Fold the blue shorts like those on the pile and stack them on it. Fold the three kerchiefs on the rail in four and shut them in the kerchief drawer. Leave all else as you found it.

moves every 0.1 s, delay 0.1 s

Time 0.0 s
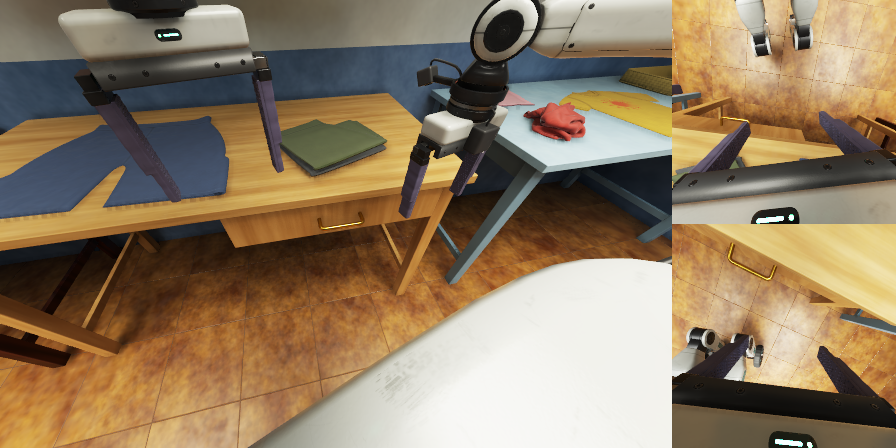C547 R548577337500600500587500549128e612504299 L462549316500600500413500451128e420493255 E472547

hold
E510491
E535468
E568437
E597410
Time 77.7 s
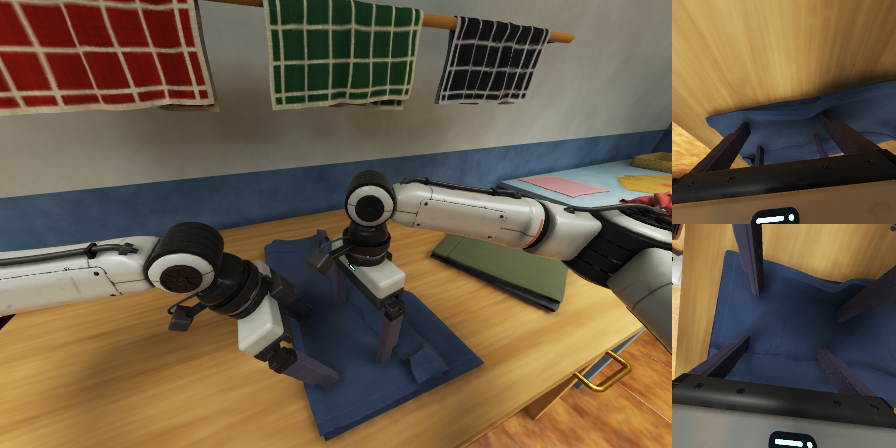C530 R511597320500600500446500584126e584539307 L492596313547586520460500592128e390537272 E492530

R511501505
R510501505
R510500505
R510500505
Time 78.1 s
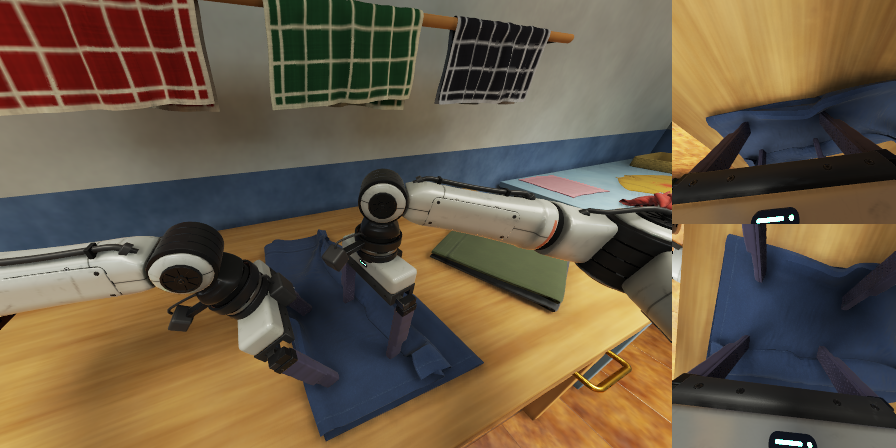C530 R516597322500600500447500585126e588540306 L492596313547586520460500592128e390537272 E492530

R510501505
R510501505
R510500505
R510500505
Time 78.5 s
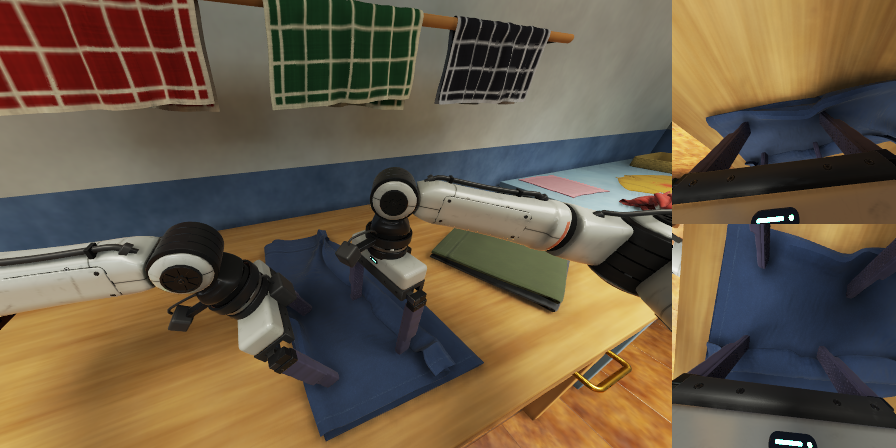C530 R520597324500600500447500584126e591540305 L492596313547586520460500592128e390537272 E492530

R509501506
R509501506
R510500506
R510500506
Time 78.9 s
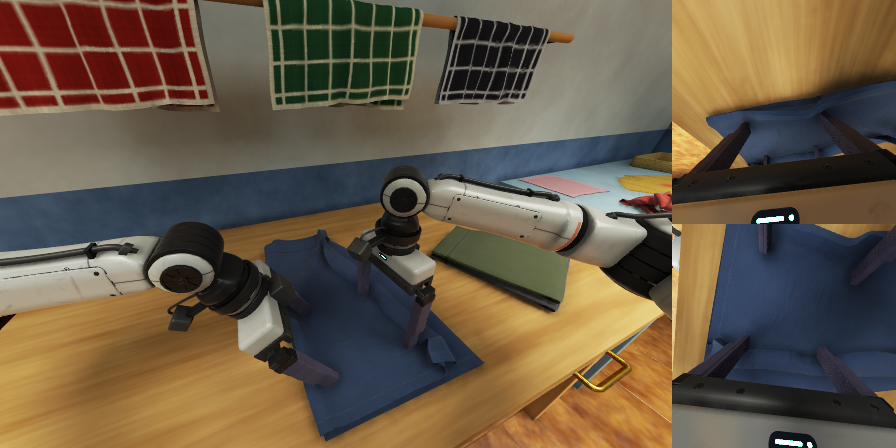C530 R524597327500600500447500585126e594540303 L492596313547586520460500592128e390537272 E492530

R510501506
R510501506
R509500505
R507500504
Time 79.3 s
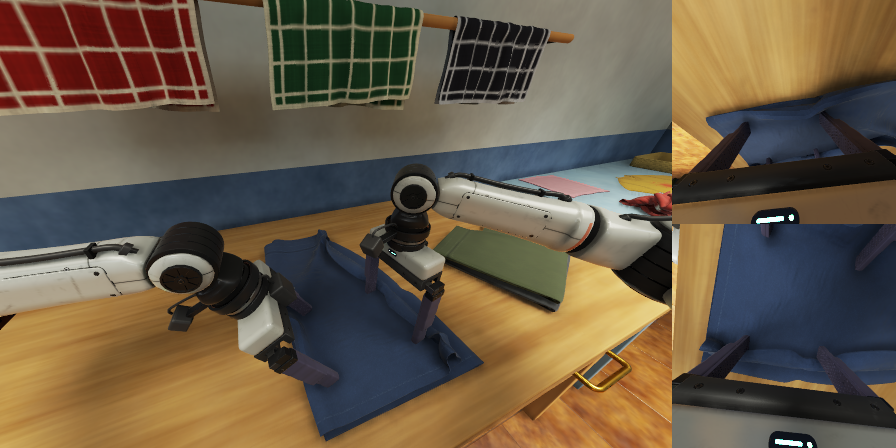C530 R528597329500600500447500585126e597541302 L492596313547586520460500592128e390537272 E492530

R505501504
R503501502
hold
hold
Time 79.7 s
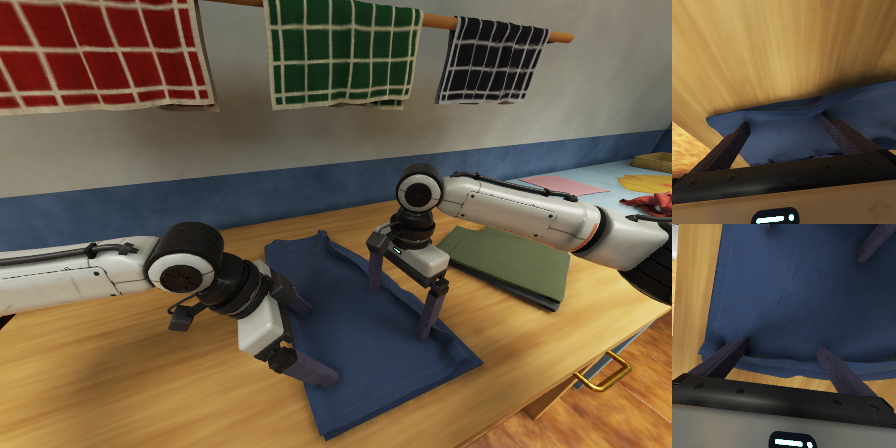C530 R530597330500600500447500585126e598541301 L492596312547586520460500592128e390537272 E492530

hold
hold
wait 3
R503501501
R506501502
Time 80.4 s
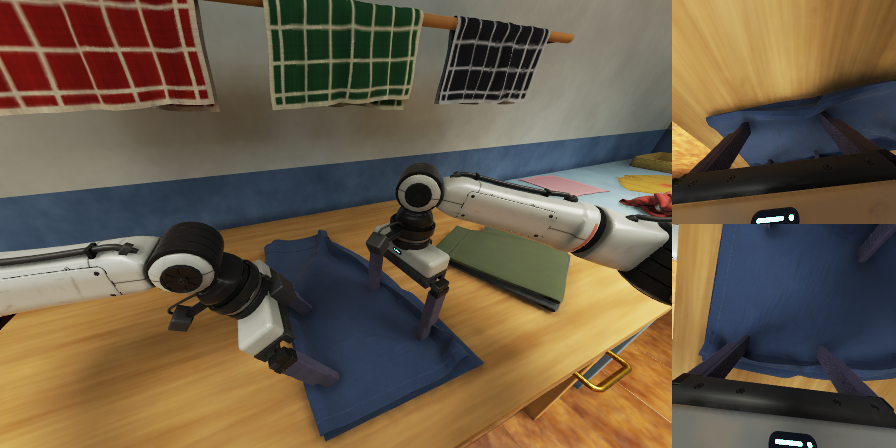C530 R530597330500600500447500585126e598541301 L492596312547586520460500592128e390537272 E492530

R510500503
R512500504
R513501504
R514501504
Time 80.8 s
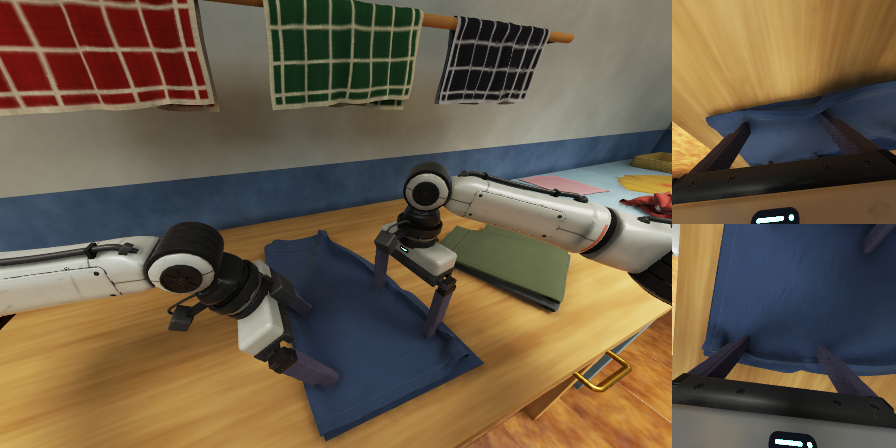C530 R534597331500600500447500585126e601541300 L492596313547586520460500592128e390537272 E492530

R514500504e509497494
R513500503501499500500
R513500504
R513501504500500500500
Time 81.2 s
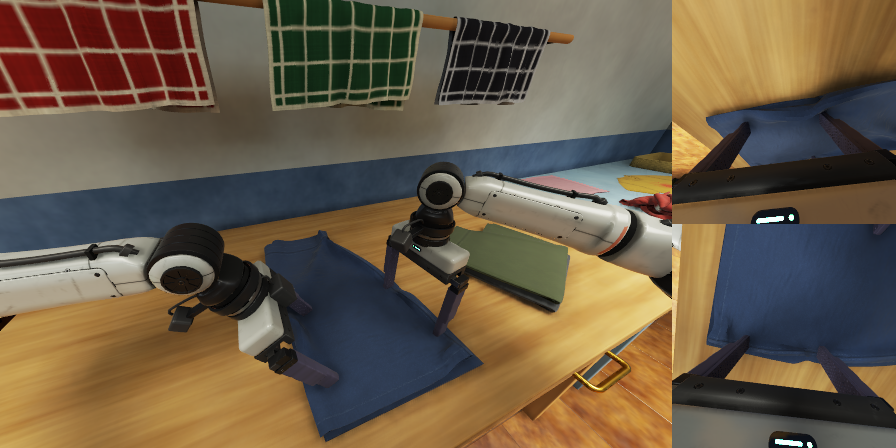C530 R540597333500600500446500584126e605541297 L492597312547586520460500592128e390537272 E492530

R513500504 L499505500
R513500503
R513500504 L499504500
R513500504
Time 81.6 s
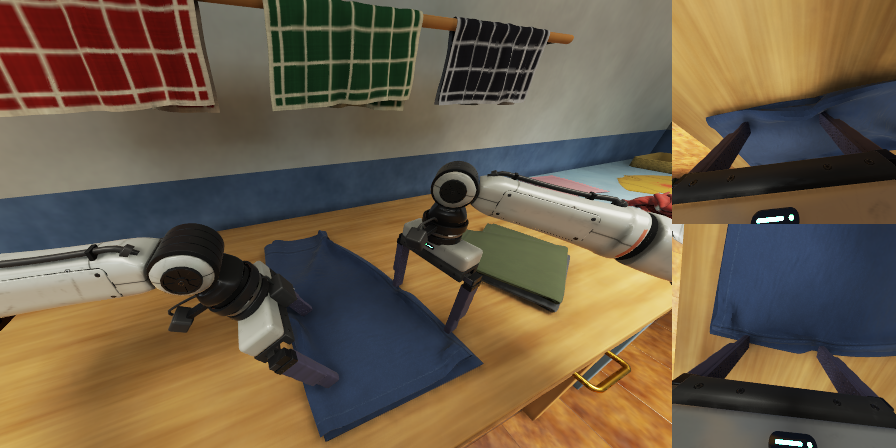C530 R545597334500600500446499584126e608541295 L492597313547586520460500592128e390537272 E492530

R513500504
R513500504
R512499504
R511497505
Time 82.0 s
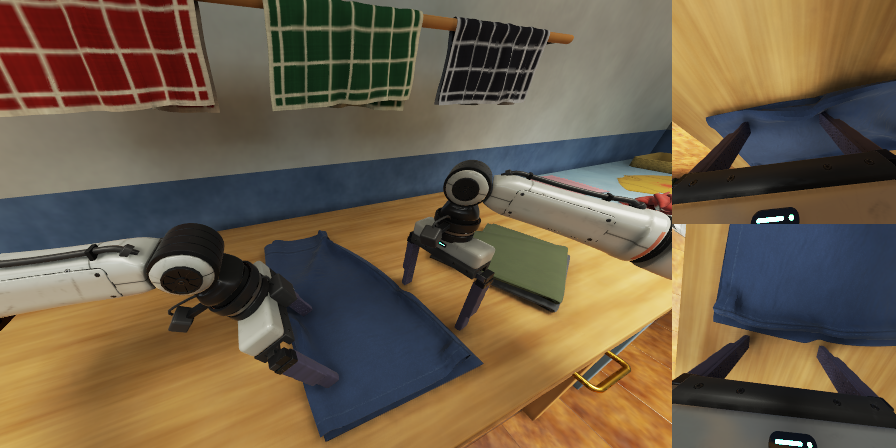C530 R551597336500600500446500584126e611541292 L492597312547586520460500592128e390537272 E492530

R509493505
R506490505
R504488504
R503487503
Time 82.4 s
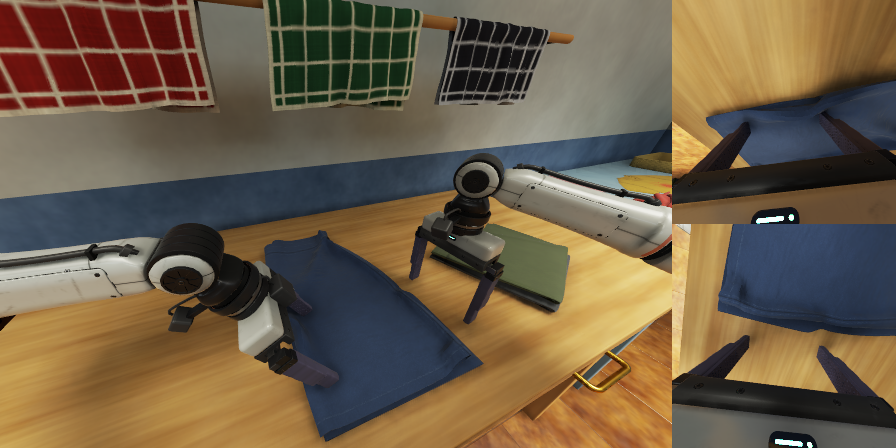C530 R555594338500600500446500584126e613541291 L492597312547586520460500592128e390537272 E492530

R502487502
R501488502
R501490501
R500493501
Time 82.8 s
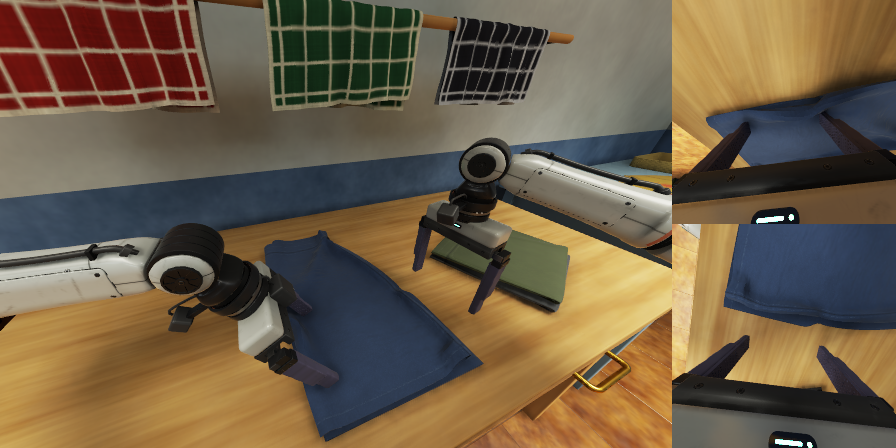C530 R556589339500600500446500584126e612539292 L492597312547586520460500592128e390537272 E492530

R500497500
R500499500
hold
hold
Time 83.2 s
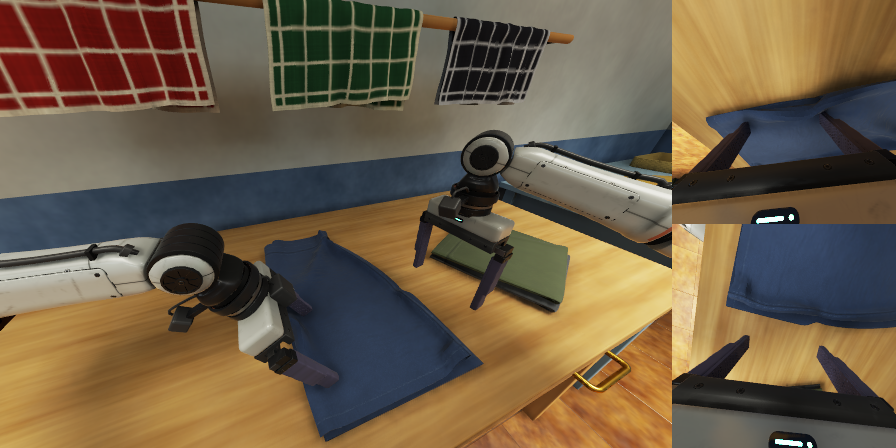C530 R556587339500600500446500584126e612538292 L492597312547586520460500592128e390537272 E492530

R499499500 L500497500
R496497499500500500495 L499490500500500501493
R491495498500501500500 L499483501499500503500
R487496499500502500480e492494506 L497478503498500505479
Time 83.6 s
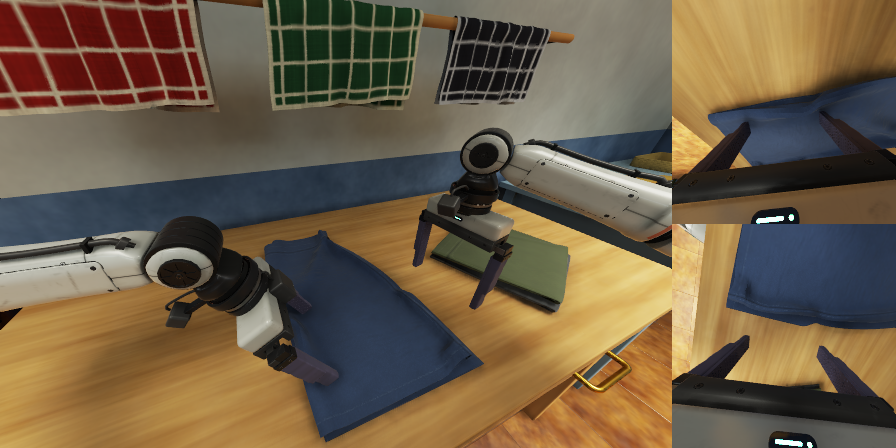C530 R555586339500600500446500584126e611538292 L491594312546587520460500592128e390536272 E492530

R480498504500504500500 L492481508496500509500
R474500509500505500489 L487488513495501512479
R472501512500505500500 L486492517495501512500
R472502514500505500485 L485494518495501512485
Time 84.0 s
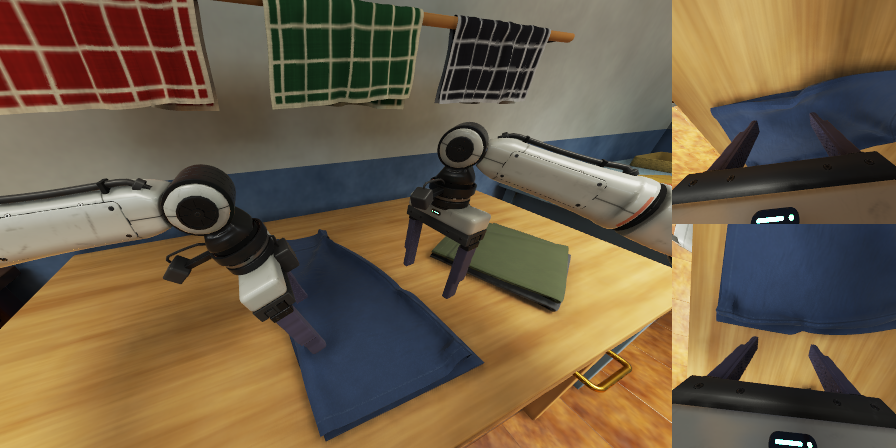C530 R546584341500600500452500588095e605535296 L487586316533593514461500592095e396529275 E492530

R472502514500505500500 L484496518495501512500
R473503513500506500490 L484499518495500513490
R476507512500505500500 L486507518495501514500e528490512
R479512510500504500496 L488513517496501514496
